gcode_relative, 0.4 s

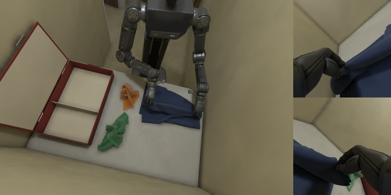R 528 -67 130, 42 -5 -91, 90 -10 42, 0, tips 15 33 104, 19 46 105, 7 43 106, -10 39 102, -23 40 92. L 582 261 76, 31 -3 -95, -95 8 -31, 1, tips 12 -29 105, 18 -42 105, 2 -42 107, -10 -38 102, -23 -40 92. Base. Camera 857 -193 1097, -35 9 -93, 0 99 10

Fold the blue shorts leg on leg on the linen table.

T1 G91 G1 X-27.6 Y5.8 Z-12.1 A-0.1 B-0.4 C-0.6 S0.0
T2 G91 G1 X-1.9 Y0.5 Z-6.3 A0.3 B-0.5 C-0.4 S0.0
